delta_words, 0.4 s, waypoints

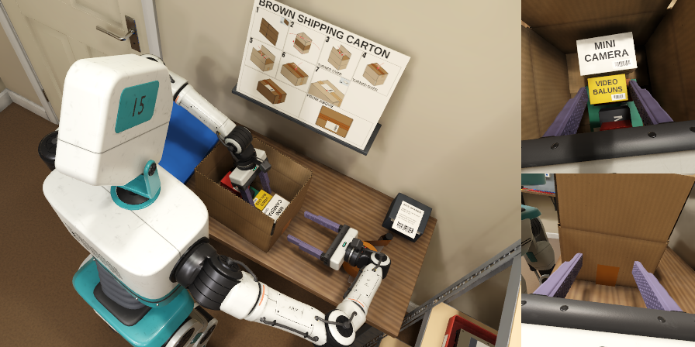R 232 1202 569, -80 24 55, 56 0 83, 90. L 107 1197 658, 31 93 -21, -55 0 -83, 74. Base. Camera 1293, 8 84 53, 100 -9 0

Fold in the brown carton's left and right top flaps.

R right 0 tipaway 0 close 50 L right 0 close 1 B500500500
